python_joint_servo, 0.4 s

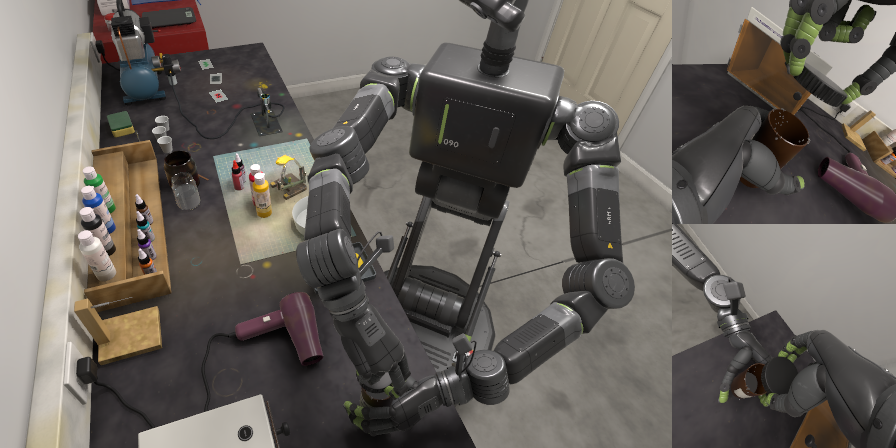R joints 92 0 -64 28 91 -73 -43, 657 12 170, 0 0 -100, 38 92 0, 55, tips 15 13 124, 24 82 126, 6 83 125, -10 43 56, -22 42 51. L joints 58 22 -63 60 122 -24 7, 645 -11 53, -4 -94 -34, -100 6 -3, 71, tips 15 -3 124, 21 -90 126, 4 -89 125, -12 -89 122, -28 -90 109. Torso joints 283. Camera 998 96 856, -63 -30 -72, -44 90 1
right.servo_j([1.607, -0.006, -1.119, 0.487, 1.590, -1.282, -0.749])
right.gripper.move(0.055)
right.move_thumb(0.015, 0.013, 0.124)
right.move_index(0.024, 0.082, 0.126)
right.move_middle(0.006, 0.083, 0.125)
right.move_ring(-0.010, 0.043, 0.056)
right.move_little(-0.022, 0.042, 0.051)
left.servo_j([1.019, 0.382, -1.095, 1.051, 2.128, -0.410, 0.115])
left.gripper.move(0.071)
left.move_thumb(0.015, -0.003, 0.124)
left.move_index(0.021, -0.090, 0.126)
left.move_middle(0.004, -0.089, 0.125)
left.move_ring(-0.012, -0.089, 0.122)
left.move_little(-0.028, -0.090, 0.109)
torso.move(0.283)

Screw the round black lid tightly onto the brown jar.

right.servo_j([1.609, -0.004, -1.119, 0.490, 1.590, -1.283, -0.746])
right.gripper.move(0.040)
right.move_thumb(0.018, 0.050, 0.115)
right.move_index(0.022, 0.062, 0.123)
right.move_middle(0.006, 0.064, 0.121)
right.move_little(-0.021, 0.042, 0.051)
left.servo_j([1.034, 0.381, -1.128, 1.053, 2.156, -0.390, 0.110])
left.gripper.move(0.059)
left.move_thumb(0.015, -0.015, 0.124)
left.move_index(0.021, -0.084, 0.126)
left.move_middle(0.004, -0.084, 0.125)
left.move_ring(-0.012, -0.086, 0.122)
left.move_little(-0.027, -0.088, 0.109)
torso.move(0.282)
